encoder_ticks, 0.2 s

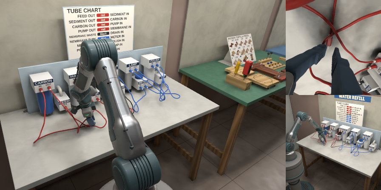R joints -10 37 104 -32 29 136, 632 44 40, 27 -21 -94, 95 -11 30, 21. Torso joints 96. Base. Camera -420 190 796, 80 -35 -49, -37 -93 6
1931,2468,3235,1678,2376,3596,21,96,0,0,2048

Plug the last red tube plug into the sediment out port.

1930,2475,3237,1669,2369,3607,21,96,0,0,2048
